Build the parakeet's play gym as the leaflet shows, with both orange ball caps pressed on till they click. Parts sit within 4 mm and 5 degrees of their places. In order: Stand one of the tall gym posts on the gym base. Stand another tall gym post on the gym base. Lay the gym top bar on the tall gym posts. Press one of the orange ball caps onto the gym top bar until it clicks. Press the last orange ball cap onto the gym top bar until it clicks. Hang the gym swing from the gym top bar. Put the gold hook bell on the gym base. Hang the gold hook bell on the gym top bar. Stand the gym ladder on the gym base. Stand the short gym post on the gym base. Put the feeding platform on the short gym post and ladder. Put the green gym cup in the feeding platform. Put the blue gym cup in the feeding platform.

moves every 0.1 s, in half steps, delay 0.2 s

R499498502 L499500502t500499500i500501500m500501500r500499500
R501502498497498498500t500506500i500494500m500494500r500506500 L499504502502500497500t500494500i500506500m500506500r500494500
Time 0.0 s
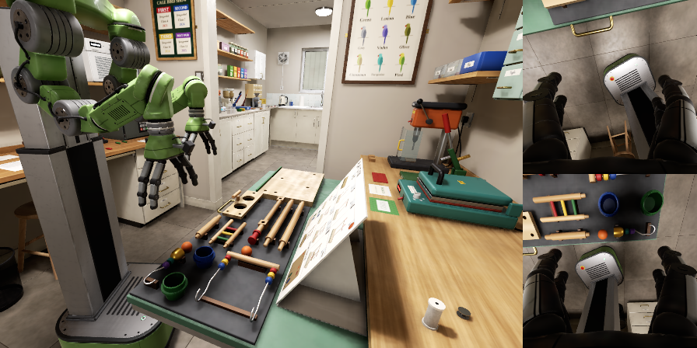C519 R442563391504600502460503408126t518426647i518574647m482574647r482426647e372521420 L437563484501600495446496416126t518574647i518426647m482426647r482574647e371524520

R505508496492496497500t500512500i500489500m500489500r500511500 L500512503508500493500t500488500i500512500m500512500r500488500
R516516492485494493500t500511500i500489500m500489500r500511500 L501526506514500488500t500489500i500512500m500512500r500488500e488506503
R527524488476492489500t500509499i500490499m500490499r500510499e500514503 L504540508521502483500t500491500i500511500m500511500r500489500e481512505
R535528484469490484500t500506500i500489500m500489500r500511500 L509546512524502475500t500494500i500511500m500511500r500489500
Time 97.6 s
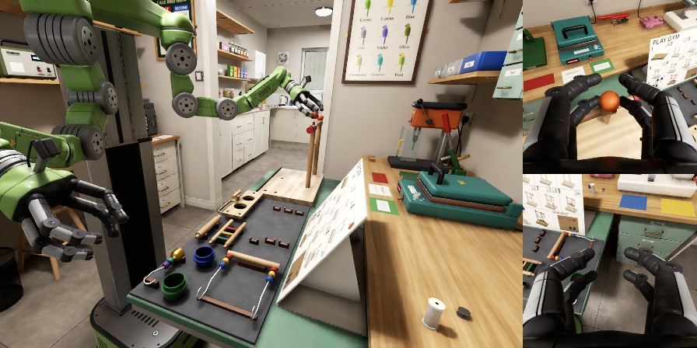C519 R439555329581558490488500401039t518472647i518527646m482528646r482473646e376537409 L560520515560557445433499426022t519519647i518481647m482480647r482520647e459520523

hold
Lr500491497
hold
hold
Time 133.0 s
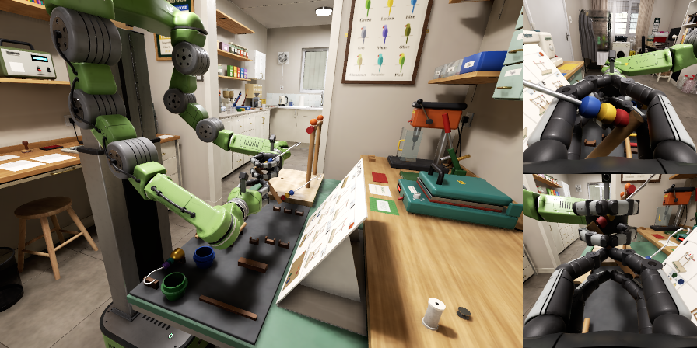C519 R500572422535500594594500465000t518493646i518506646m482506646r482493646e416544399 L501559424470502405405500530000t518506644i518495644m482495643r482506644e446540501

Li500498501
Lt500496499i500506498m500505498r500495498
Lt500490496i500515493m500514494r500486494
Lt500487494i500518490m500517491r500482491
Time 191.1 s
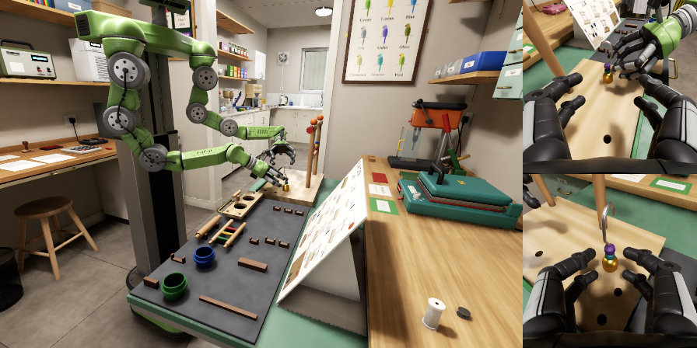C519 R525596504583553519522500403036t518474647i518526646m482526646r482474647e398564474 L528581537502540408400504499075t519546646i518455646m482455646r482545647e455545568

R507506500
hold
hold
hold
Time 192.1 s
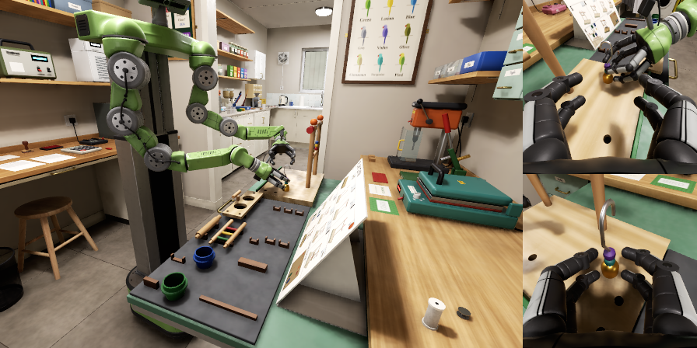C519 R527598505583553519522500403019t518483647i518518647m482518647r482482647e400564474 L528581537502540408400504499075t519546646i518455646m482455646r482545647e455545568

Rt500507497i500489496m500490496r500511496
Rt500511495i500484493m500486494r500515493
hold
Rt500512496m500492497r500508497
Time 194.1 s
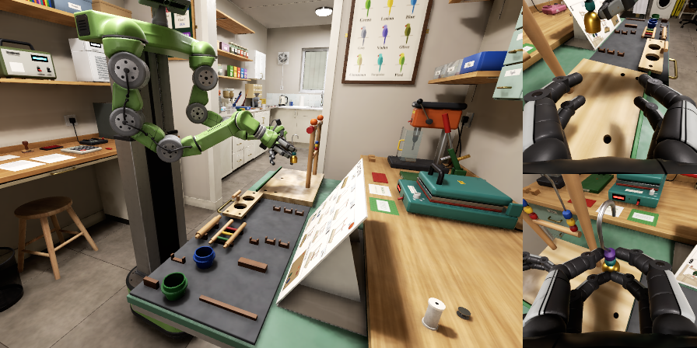C519 R535558502585553503503501400012t518486646i518514646m482507643r482495643e413554479 L528581537502540408400504499075t519546646i518455646m482455646r482545647e455545568

R508454496499508502500
R501476498
R500490500500502500500
hold
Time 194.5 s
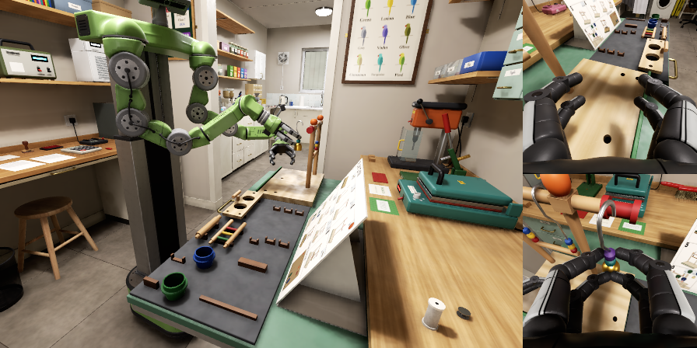C519 R537547502584553496496500400012t518486646i518514646m482507643r482495643e419549482 L528581537502540408400504499075t519546646i518455646m482455646r482545647e455545568

hold
R502500497501496498500
R509500495501490498500
R517500488504486498500
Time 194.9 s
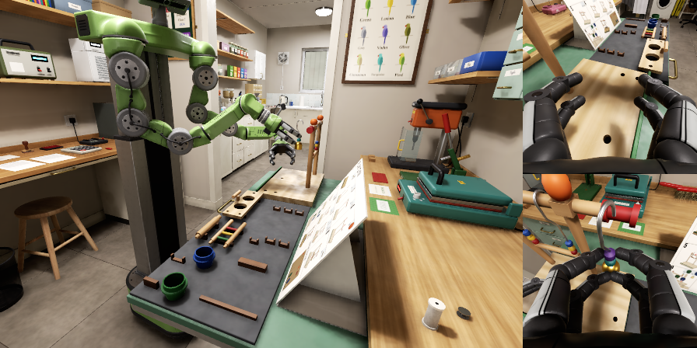C519 R538547502585553498498500400012t518486646i518514646m482507643r482495643e420549482 L528581537502540408400504499075t519546646i518455646m482455646r482545647e455545568

R524498485506486499500
R525498487503490500500
R523498490
R516502492501498498500
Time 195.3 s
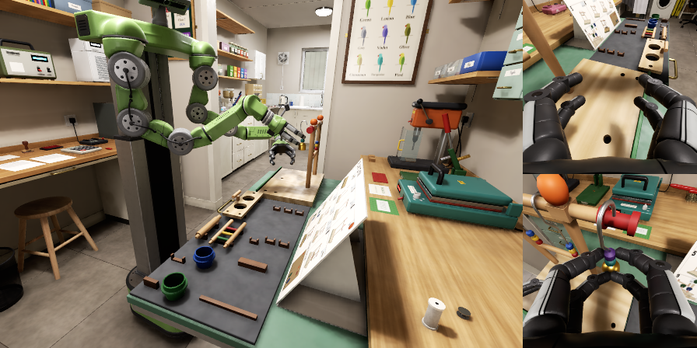C519 R543548500585553506505502400012t518486646i518514646m482507643r482495643e422548480 L528581537502540408400504499075t519546646i518455646m482455646r482545647e455545568

R512504494
R510506493
R510506493
R506508495
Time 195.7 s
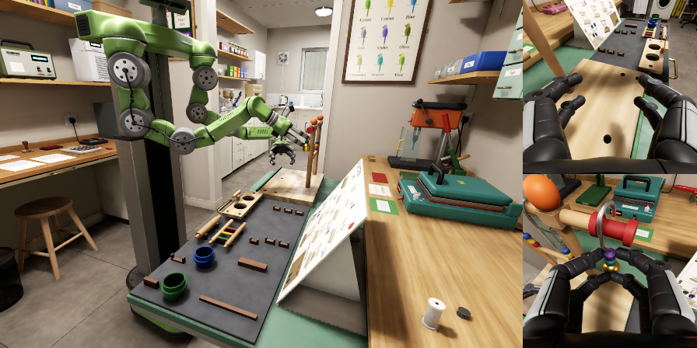C519 R547549498585552507506502400012t518486646i518514646m482507643r482495643e425548479 L528581537502540408400504499075t519546646i518455646m482455646r482545647e455545568

R504510495
R501512498
R500514497t500512494i500486495m500493497
R498512499
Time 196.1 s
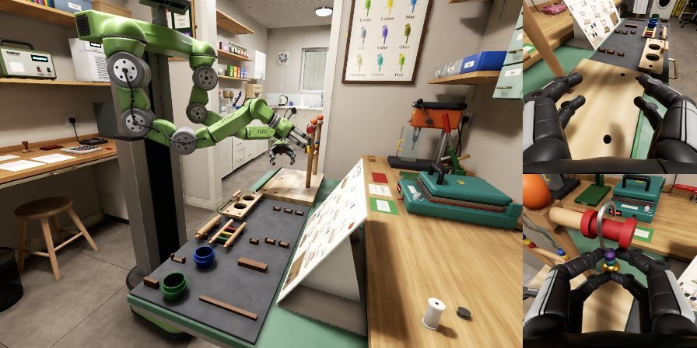C519 R548551498585552507506503400012t518486646i518514646m482507643r482495643e425548479 L528581537502540408400504499075t519546646i518455646m482455646r482545647e455545568

R498508499
hold
hold
hold
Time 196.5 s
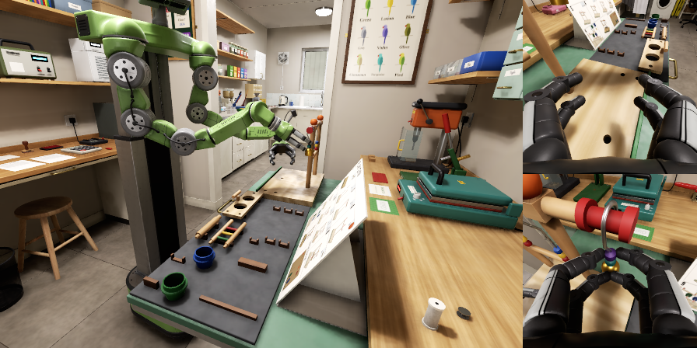C519 R548553498585552507506502400012t518487646i518515646m482507643r482495643e425549479 L528581537502540408400504499075t519546646i518455646m482455646r482545647e455545568

Rt500505498i500492498m500496499r500503499
Rt500499500i500499500m500499500r500501500
Ri500501500m500501500r500499500
Rt500499500i500501500m500502500r500498500
Rt500499500i500502500m500502500r500498500
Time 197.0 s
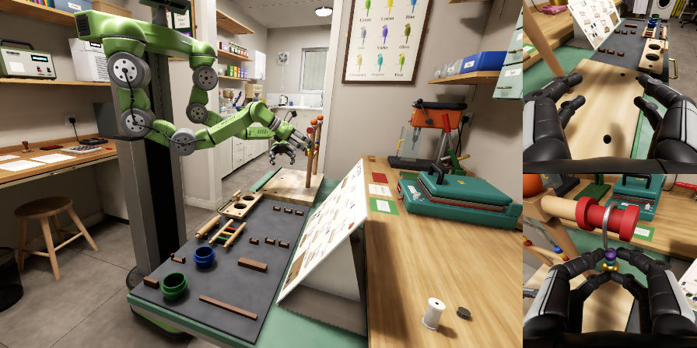C519 R548553498585552507506502400015t518486646i518516647m482507644r482494644e425549479 L528581537502540408400504499075t519546646i518455646m482455646r482545647e455545568

Rt500497500i500503500m500503500r500497500
Rt500493500i500507499m500510501r500489501
Ri500505499m500511502r500488502
Ri500503500m500510502r500489502
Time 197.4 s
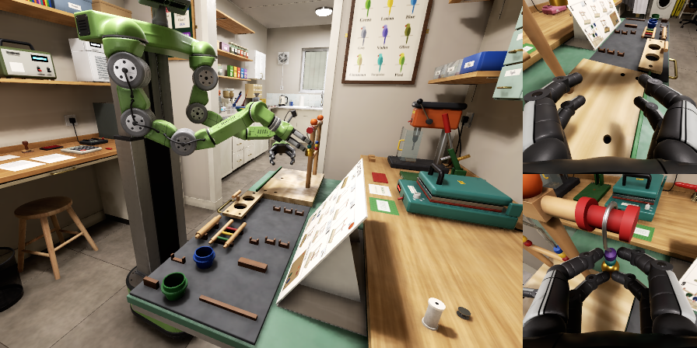C519 R548553498585552507506502400020t518483646i518519647m482510644r482491644e425549479 L528581537502540408400504499075t519546646i518455646m482455646r482545647e455545568

Rm500506502r500493502
Rt500499500
Rm500502501
hold
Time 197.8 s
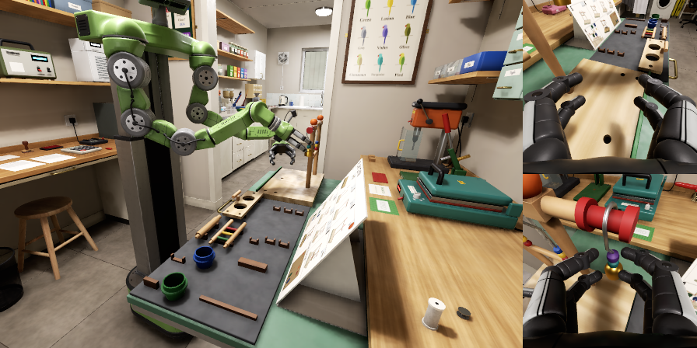C519 R548553498585552507506502400029t518478646i518523647m482521646r482479646e425549479 L528581537502540408400504499075t519546646i518455646m482455646r482545647e455545568

Rr500499500
hold
hold
hold
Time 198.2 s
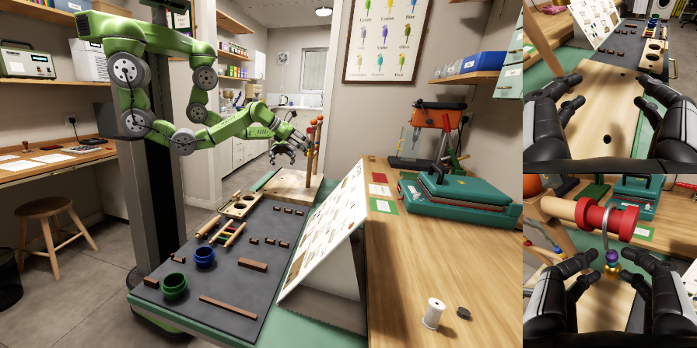C519 R548553498585552507506502400030t518477646i518523647m482522647r482478646e425549479 L528581537502540408400504499075t519546646i518455646m482455646r482545647e455545568

R494498495t500502500i500497500m500497500r500503500
R492498494t500508500i500491500m500495500r500508500
R492498494t500510500i500493500m500495500r500510500
R495498496t500504500i500495500m500495500r500505500
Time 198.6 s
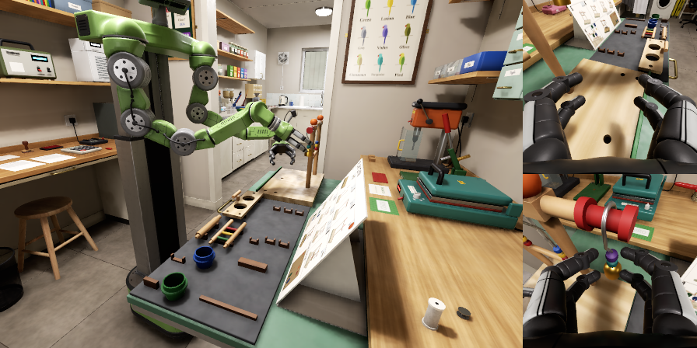C519 R548553497585552507506502400024t518480646i518520647m482520647r482480646e424549478 L528581537502540408400504499075t519546646i518455646m482455646r482545647e455545568

Rt500504500i500496500m500495500r500504500
Rt500501500i500498500m500499500r500501500
Rt500505498i500493497m500494497r500507497
Rt500508497i500488495m500490496r500511496
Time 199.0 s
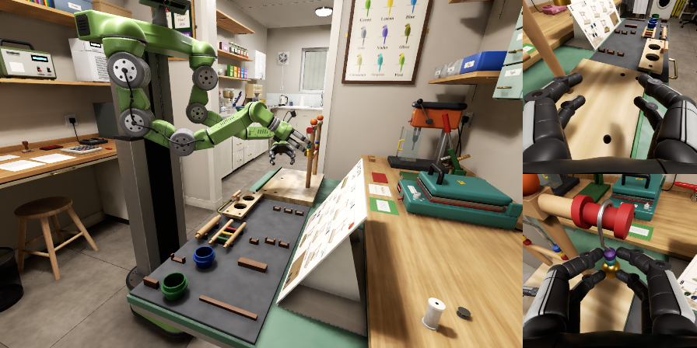C519 R548553497585552507506502400015t518485647i518516647m482515647r482486646e424549478 L528581537502540408400504499075t519546646i518455646m482455646r482545647e455545568

Ri500488495m500490496r500510496
Rt500509497i500488496r500507498
Ri500487495m500495498r500505498
Rt500510496
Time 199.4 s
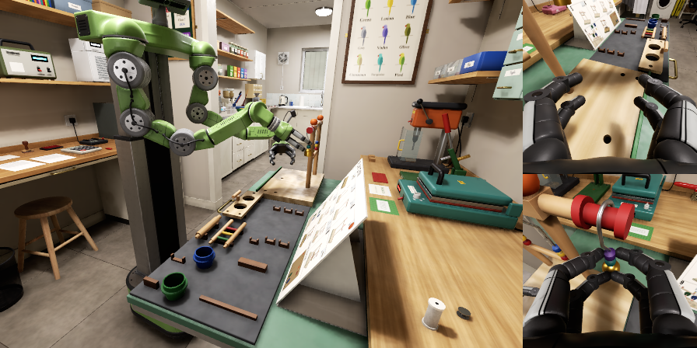C519 R548553497585552507506502400012t518486646i518515646m482508644r482495643e424549478 L528581537502540408400504499075t519546646i518455646m482455646r482545647e455545568

Ri500486495m500495498r500505498
R498496499m500494498
R497494500
R497494500t500510496r500506498
R498496503t500511496i500485494m500494497r500506497
hold
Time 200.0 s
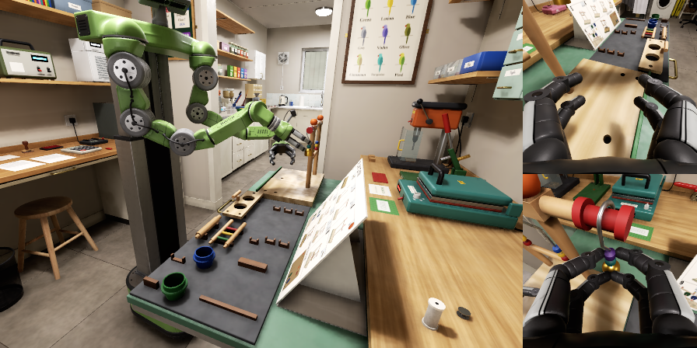C519 R548553497585552507506502400012t518486646i518515646m482507644r482495644e424549478 L528581537502540408400504499075t519546646i518455646m482455646r482545647e455545568

R499500502
R499502502
R497502500
hold
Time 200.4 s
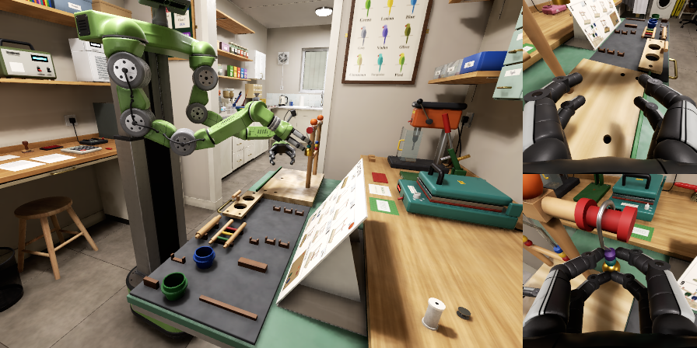C519 R548553497585552507506502400012t518487647i518515646m482507643r482495643e425549479 L528581537502540408400504499075t519546646i518455646m482455646r482545647e455545568

hold
Rt500509496i500486495m500495498r500505498
hold
Rt500507497i500490496m500496498r500503498
Rt500502499i500496499m500499499r500501499
Rt500499500i500501500m500501500r500499500
Rt500499500m500501500r500499500
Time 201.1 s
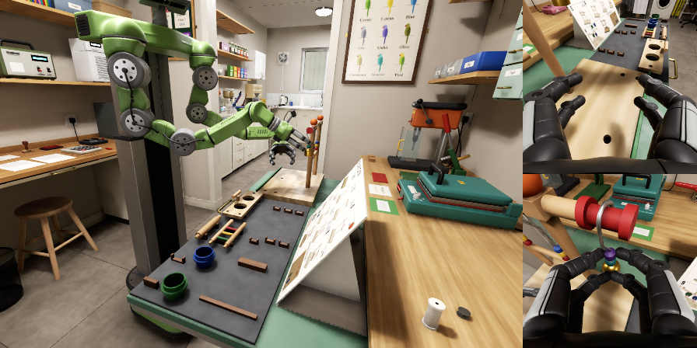C519 R548553497585552507506502400014t518486647i518515647m482508644r482494643e424549479 L528581537502540408400504499075t519546646i518455646m482455646r482545647e455545568

Rt500499500i500502500m500502500r500498500
Rt500498500i500502500m500502500r500498500
Rt500494500i500506500m500507501r500492501
Rt500493500i500507500m500510502r500487502
Ri500505500m500510502r500488502
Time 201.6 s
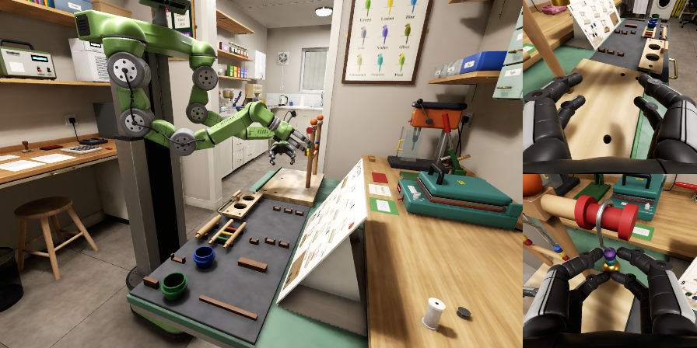C519 R548553497585552507506502400023t518481647i518520647m482513644r482489644e424549479 L528581537502540408400504499075t519546646i518455646m482455646r482545647e455545568

Ri500502500m500508502r500491502
hold
Rr500497501
hold
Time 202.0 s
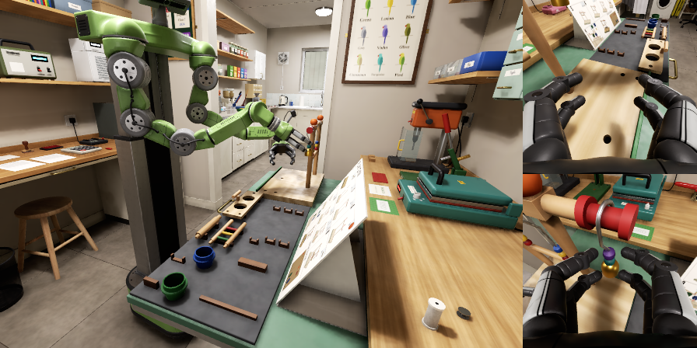C519 R548553497585552507506502400030t518477647i518523647m482523646r482478647e424549479 L528581537502540408400504499075t519546646i518455646m482455646r482545647e455545568

Rm500501500
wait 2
Rt500506500i500494500m500494500r500505500
R499498502m500490500r500510500
Rt500506500i500494500m500495500r500505500
Rt500506500i500494500m500495500r500505500
Rt500502499i500497499m500498499r500502499
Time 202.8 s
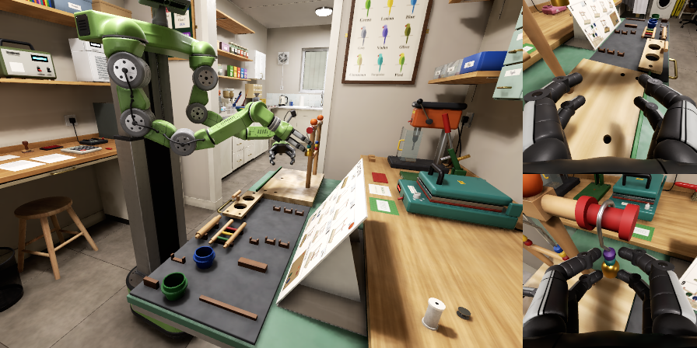C519 R548553498585552507506502400018t518484647i518517647m482516647r482484647e425549479 L528581537502540408400504499075t519546646i518455646m482455646r482545647e455545568

Rt500505498i500492497m500492497r500509497
Rt500509496i500486494m500487495r500513495
Rt500508497i500489495m500490496r500510496
Rt500508497i500489496m500493498r500506498
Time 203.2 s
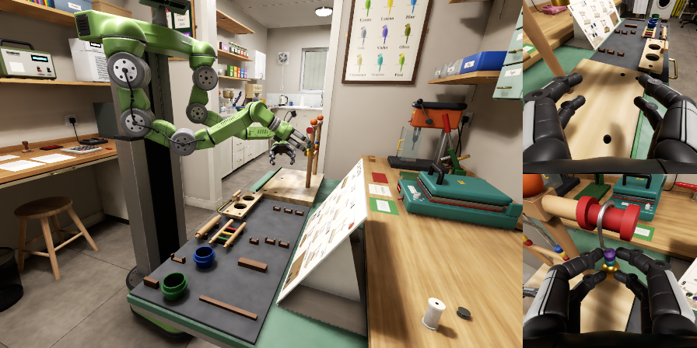C519 R548553498585552507506502400013t518485646i518514646m482509644r482492644e425549479 L528581537502540408400504499075t519546646i518455646m482455646r482545647e455545568

Rt500508497r500505498
Rt500509497i500489496
Rm500495498
Ri500488496m500494498r500506498
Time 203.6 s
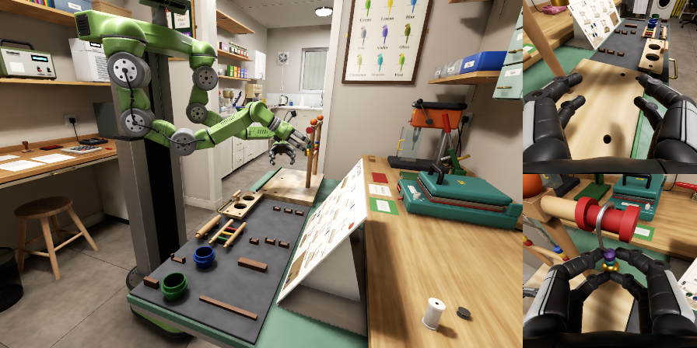C519 R548553498585552507506502400012t518486646i518514646m482506644r482494644e425549479 L528581537502540408400504499075t519546646i518455646m482455646r482545647e455545568

R497496498500498500500t500509496i500487495m500494497
R497496498500496500500r500506497
R498496496500490500500r500507497
R496498495500484500500t500509496i500486495m500493497
R498498493500482500500t500510496
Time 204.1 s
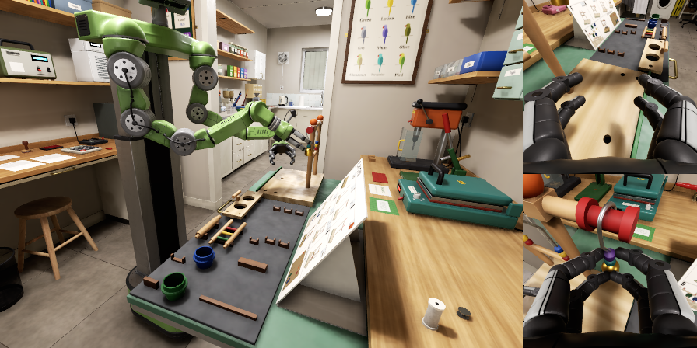C519 R548553498585553508508502400012t518486646i518514646m482506644r482494644e425549478 L528581537502540408400504499075t519546646i518455646m482455646r482545647e455545568

R498498493500484500500
R498498496500488500500i500485494r500508497
R497500498m500492497
Rm500492496r500508496
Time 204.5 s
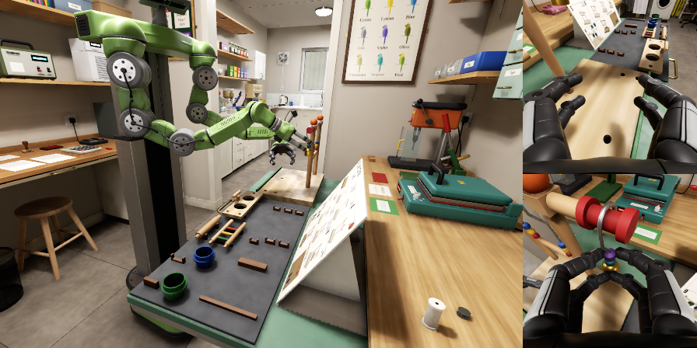C519 R548553497583553518520502402012t518486646i518514646m482506644r482494644e425549476 L528581537502540408400504499075t519546646i518455646m482455646r482545647e455545568

Rt500511496
hold
hold
Rt500505498i500492497m500496498r500504498
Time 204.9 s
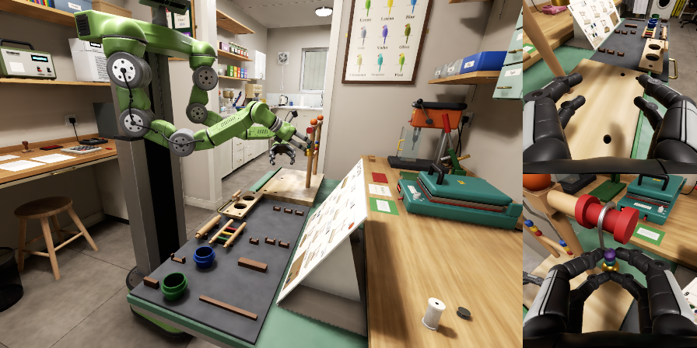C519 R548553497583553519521502402012t518486646i518514646m482506644r482494644e425549476 L528581537502540408400504499075t519546646i518455646m482455646r482545647e455545568

Rt500500499i500499500m500500501r500501500
Rt500499500i500501500m500501500r500499500
Rt500499500i500502500m500502500r500498500
Rt500498500i500502500r500498500
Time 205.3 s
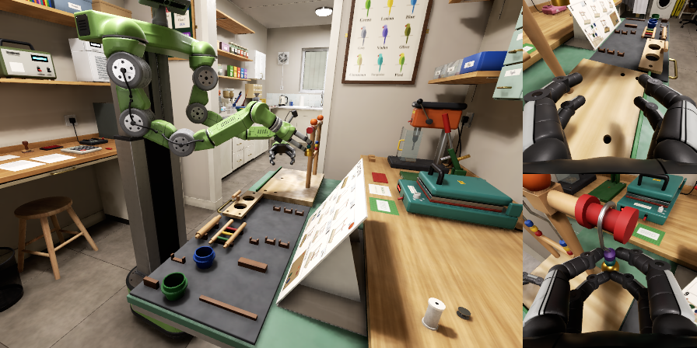C519 R548553497583553519521502402015t518485646i518515647m482507644r482493644e425549476 L528581537502540408400504499075t519546646i518455646m482455646r482545647e455545568

Rt500497500i500503500m500503500r500497500
Rt500492500i500507500m500511501r500489501
Rt500494500i500505500m500512502r500488502
Ri500504500m500511502r500489502
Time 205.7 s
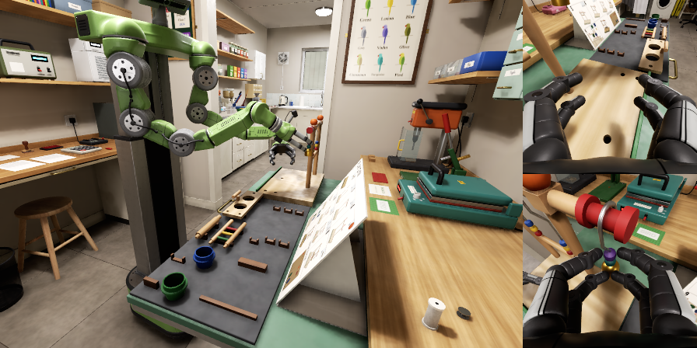C519 R548553497583553519521502402022t518481647i518519647m482511644r482489644e425549476 L528581537502540408400504499075t519546646i518455646m482455646r482545647e455545568

hold
Rm500504501r500496501
hold
hold
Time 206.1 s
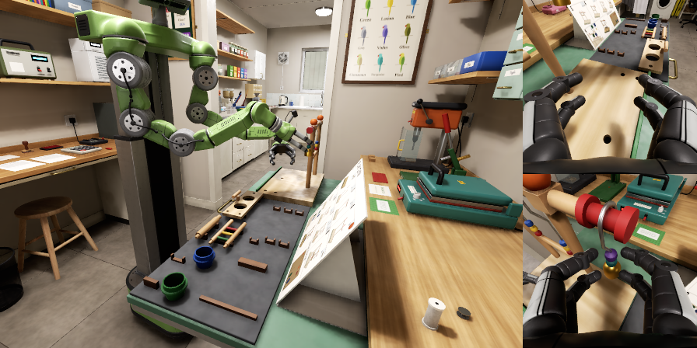C519 R548553497583553519521502402030t518477646i518523647m482522646r482478646e425549476 L528581537502540408400504499075t519546646i518455646m482455646r482545647e455545568

R491494498t500497500i500503500m500503500r500497500
R485490496t500492500i500508500m500509500r500491500
R469482491t500487500i500513500m500514500r500486500
R455474483t500485500i500515500m500516500r500484500 L495498496502502501500
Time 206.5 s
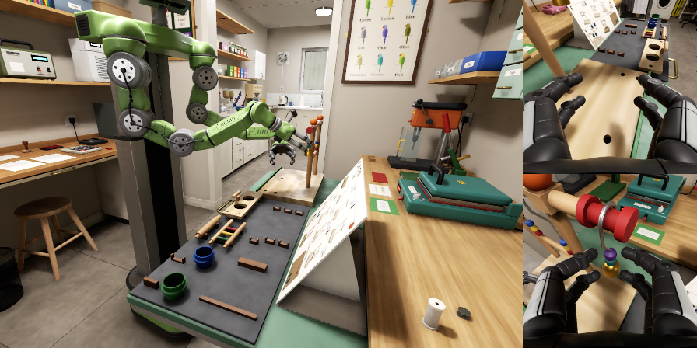C519 R547552497583553519521502402036t518474646i518526647m482525647r482475647e424549475 L528581537502540408400504499075t519546646i518455646m482455646r482545647e455545568

R442476468502498501500m500511500r500489500 L495500484504504501500
R433482449502496504500 L495504464511506499500
R430498426504494505500e456516472 L492506436521510499500e496500489
R434508409505492506500 L484506412528514499500e487502467
